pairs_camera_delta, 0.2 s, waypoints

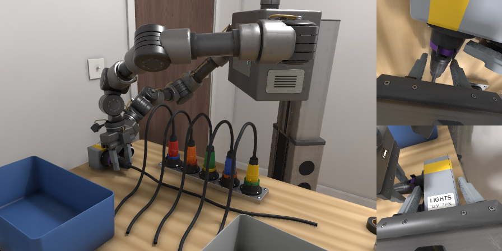R -290 77 1085, -47 73 -49, -83 -19 52, 79. L -225 132 1014, 13 97 22, 57 -26 78, 49. Base. Camera 496, 2 -95 -33

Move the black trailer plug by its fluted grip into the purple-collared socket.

R: position x=+2 y=-2 z=+2 rotation rx=+0.0 ry=-0.2 rz=+0.2 | L: position x=+0 y=-4 z=-1 | base forward=+0 left=+0 turn_left=+0.0
